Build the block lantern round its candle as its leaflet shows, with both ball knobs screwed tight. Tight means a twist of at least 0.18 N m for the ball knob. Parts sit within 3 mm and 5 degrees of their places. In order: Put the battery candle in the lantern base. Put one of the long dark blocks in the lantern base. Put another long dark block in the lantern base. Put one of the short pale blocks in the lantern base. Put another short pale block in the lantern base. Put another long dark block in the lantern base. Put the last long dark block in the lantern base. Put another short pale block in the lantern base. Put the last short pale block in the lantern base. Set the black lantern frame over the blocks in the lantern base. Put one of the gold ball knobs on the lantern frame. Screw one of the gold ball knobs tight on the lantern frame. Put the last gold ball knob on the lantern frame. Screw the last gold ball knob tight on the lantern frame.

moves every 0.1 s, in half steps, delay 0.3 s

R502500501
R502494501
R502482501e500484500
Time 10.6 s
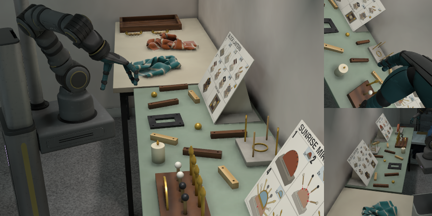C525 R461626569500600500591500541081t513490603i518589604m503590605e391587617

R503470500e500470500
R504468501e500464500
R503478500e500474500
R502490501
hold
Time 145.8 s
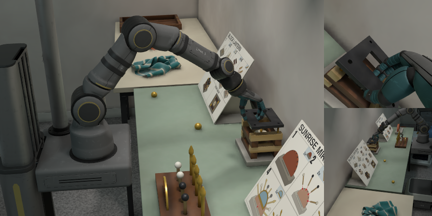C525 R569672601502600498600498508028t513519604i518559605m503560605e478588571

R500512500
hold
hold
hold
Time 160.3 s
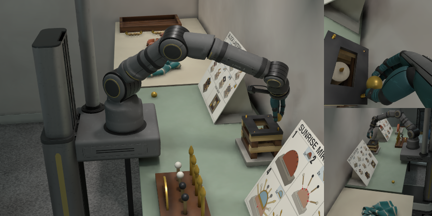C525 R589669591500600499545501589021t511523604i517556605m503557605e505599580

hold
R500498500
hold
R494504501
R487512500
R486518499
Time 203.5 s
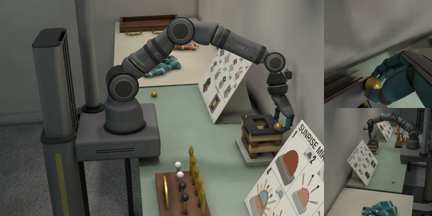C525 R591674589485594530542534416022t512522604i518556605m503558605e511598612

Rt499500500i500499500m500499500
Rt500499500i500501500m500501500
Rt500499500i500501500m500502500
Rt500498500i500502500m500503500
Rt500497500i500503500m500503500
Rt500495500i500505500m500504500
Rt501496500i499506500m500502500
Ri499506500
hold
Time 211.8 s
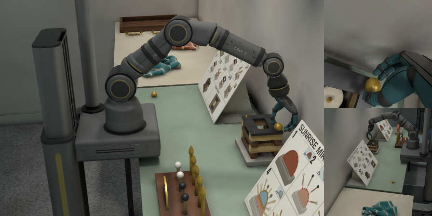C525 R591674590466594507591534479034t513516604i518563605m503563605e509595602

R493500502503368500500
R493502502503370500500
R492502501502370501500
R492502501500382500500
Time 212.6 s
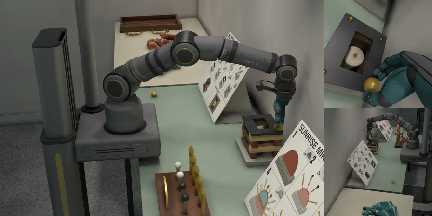C525 R589674590491594467523534591034t513516604i518563605m503563605e514606588

hold
hold
hold
R501504498499500502500
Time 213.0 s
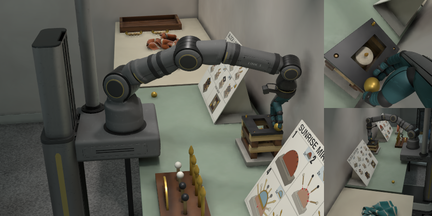C525 R589674590502594466495534594034t513516604i518562605m503563605e516609588

R501506498t500502500i500497500m500498500
Rt500508501i500494500m500492501
R500506500t500510501m500490501
Rt500504500i500495500m500495500
Ri500498500m500499499
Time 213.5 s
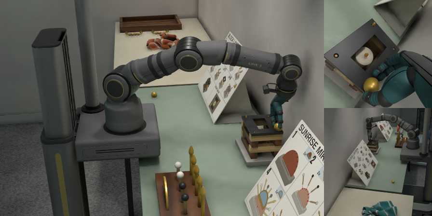C525 R589674590502594466494534594032t513517604i518561605m503562605e516610588

Rt501510497i500494498m501498498
Rt502519495i500491497m501495498
Rt502523493i499488496m500494498
R500502500498504499500m500494498
R502502501498522499500
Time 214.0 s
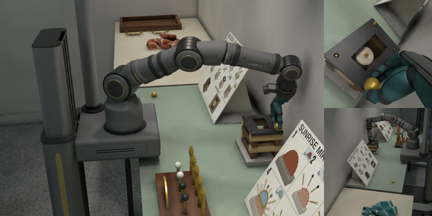C525 R589674590502594466494534594023t513520605i518555605m503556605e516610588

R504502501500548500500i500488496
R507502501500582500500t503522493
R510502500500608500500
R510502500500626500500
R510502498500632500500
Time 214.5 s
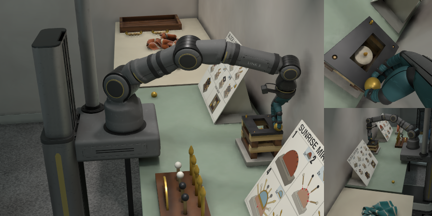C525 R589674590498594465504535594021t512521605i518555605m503555605e515608588

R508502496500634497500
R507502495500632497500
R505502494500632497500
R505502494500632500500
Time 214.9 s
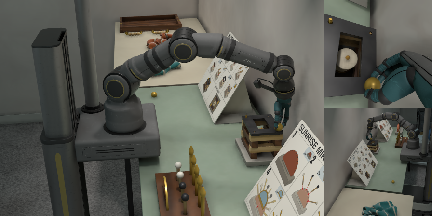C525 R590675590477594474562535570021t512521605i519554605m503555605e512602590

R504502493498634499500
R502502491498634499500
R499502492498634499500t506522493
R499502492498630499500
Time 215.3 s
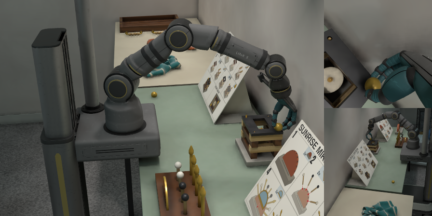C525 R590674590466594494592535516021t511521605i519554605m503556605e509596598

R498502493498612499500
R498502496498586499500
R498502499498552499500
R500502500498526499500
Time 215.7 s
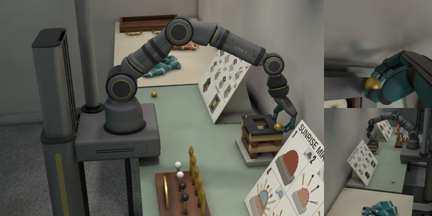C525 R591675589471594520577535446021t512522604i519554605m503556605e510597607

hold
hold
hold
Rt504516496i499491498m500495499
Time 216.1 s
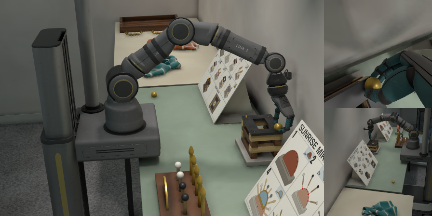C525 R590675589484594530543534416021t512522604i519555605m503556605e511598611

Rt501506499i499497500m500498500
Rt500499500i500501500m500501500
Rt500499500
Rt500498500i500501500m500502500
Rt500498500i500502500m500503500
Rt501495500i500506500m500506500
Ri500508500
Rt501497500i500509500
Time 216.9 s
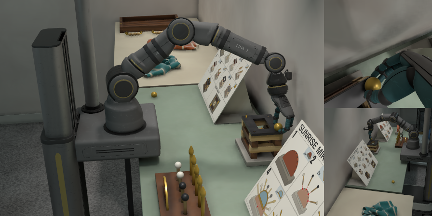C525 R591675589484594530542533416026t512519605i518556605m503558605e511598612

Rt500499500i499509501m501501500
R501502498500498500500i499509501
R501502498500480500500i500509501
R503502500502454501500i500509501
R504500501502420501500t500501500i500509501
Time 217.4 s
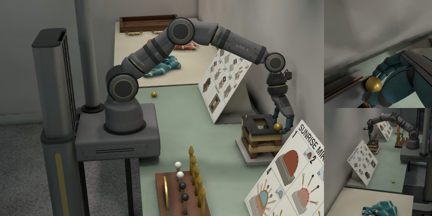C525 R591675589484594530542533416034t513515605i518560604m503563605e511598612

R505498504502394501500i500500501
R502496507501378498500i500495500
R499498507501372498500
R501496508501370498500i500496500
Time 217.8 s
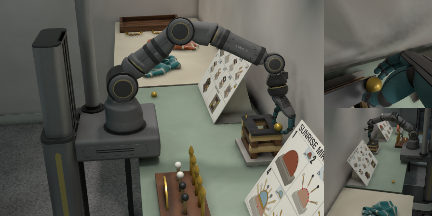C525 R591675589479594527555534424038t513515605i517568605m504563605e510597609

R499498507500368500500
R498498506502368501500
R493500505502368501500
R492500504502370501500
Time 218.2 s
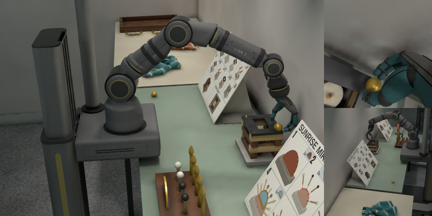C525 R590675590466594504593534487036t513516605i517564606m504564605e509596601

R493500502500370500500
R493502502502370501500
R489504501500372503500i501498499
R486506501500390503500i503497499
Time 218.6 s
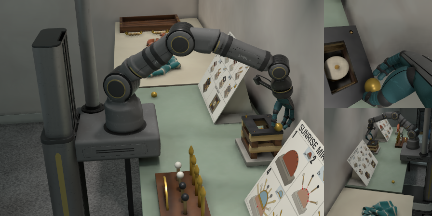C525 R590674590473594479575535557035t513516605i517563606m504564605e510600592

R484506500500414503500i504497499
R489504501500448503500i504498500
R492502501500474503500
Ri503502501
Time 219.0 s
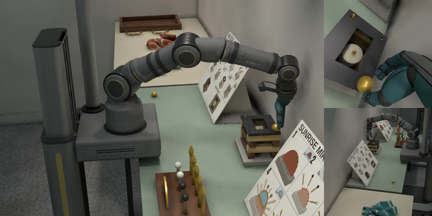C525 R590674590492594466524535591036t513516605i515565605m504564605e515607588

Ri503503501
Ri503504501
R490502500i503505501
R469500490497502503500
